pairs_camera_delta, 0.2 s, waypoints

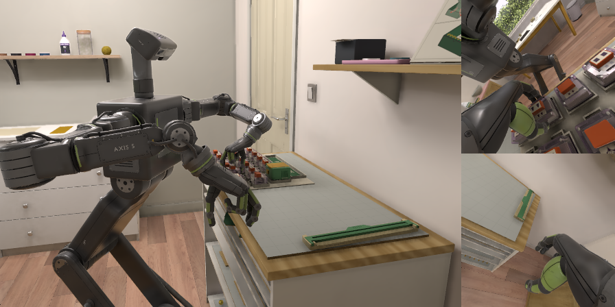R 0 148 800, 1 97 24, 100 -3 6, 67, tips 14 6 125, 24 88 126, 7 88 125, -10 41 66, -21 39 59. L 10 64 1467, -6 99 11, 97 3 23, 47, tips 15 -15 125, 24 -77 126, 7 -77 125, -10 -43 56, -22 -42 51. Base. Camera 1339, -1 -97 -24

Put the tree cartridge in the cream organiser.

R: position x=+0 y=+0 z=+0 rotation rx=+0.0 ry=+0.0 rz=+0.0 grip=+1 thumb thumb_x=+0 thumb_y=+0 thumb_z=+0 index index_x=+0 index_y=+0 index_z=+0 middle middle_x=+0 middle_y=+0 middle_z=+0 ring ring_x=+0 ring_y=+0 ring_z=-1 little little_x=+0 little_y=+0 little_z=+0 | L: position x=-2 y=+6 z=-1 rotation rx=+3.5 ry=+1.0 rz=-1.8 grip=-15 thumb thumb_x=+1 thumb_y=-20 thumb_z=-4 index index_x=-1 index_y=+10 index_z=-2 middle middle_x=+0 middle_y=+10 middle_z=-3 ring ring_x=+0 ring_y=+0 ring_z=+0 little little_x=+1 little_y=+1 little_z=+0 | base forward=+0 left=+0 turn_left=+0.0
